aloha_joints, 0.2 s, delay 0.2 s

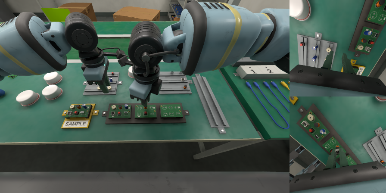R joints 137 15 -96 105 -80 84 24, 447 -4 70, 0 0 -100, 91 -43 0, 11. L joints 123 37 -81 104 90 -97 -22, 518 156 65, 0 -1 -100, -100 -2 0, 28. Torso joints 258. Base. Head 0 54. Camera 231 0 398, 58 0 -81, 0 -100 0
[2.145, 0.641, -1.415, 1.820, 1.562, -1.694, -0.377, 0.26, 2.394, 0.259, -1.678, 1.831, -1.401, 1.472, 0.421, 0.10, 0.258, 0.000, 0.000, 0.000, -0.001, 0.948]

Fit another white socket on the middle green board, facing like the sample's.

[2.113, 0.708, -1.416, 1.735, 1.524, -1.674, -0.534, 0.26, 2.344, 0.193, -1.664, 1.868, -1.451, 1.467, 0.082, 0.08, 0.258, 0.000, 0.000, 0.000, -0.001, 0.948]
